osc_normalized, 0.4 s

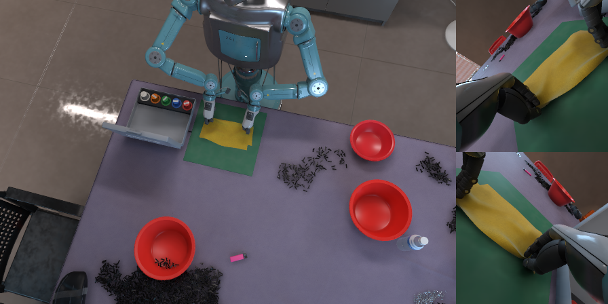R 423 -73 23, 1 0 -100, 100 3 1, 3, tips 15 38 124, 22 55 126, 4 58 125. L 419 120 24, 1 0 -100, -100 -2 -1, 4, tips 15 -36 123, 21 -54 126, 4 -56 125. Base. Camera 1099 315 1800, -28 -13 -95, -29 95 -5

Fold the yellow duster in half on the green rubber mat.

[-0.026, 0.002, -0.001, 0.000, 0.000, 0.000, 0.09, -0.003, -0.060, -0.001, -0.004, 0.060, -0.008, -0.001, 0.046, -0.002, -0.026, -0.001, 0.001, 0.000, 0.000, 0.000, 0.07, -0.001, 0.057, 0.000, 0.000, -0.058, -0.009, -0.001, -0.065, -0.002, 0.000, 0.000, 0.000]
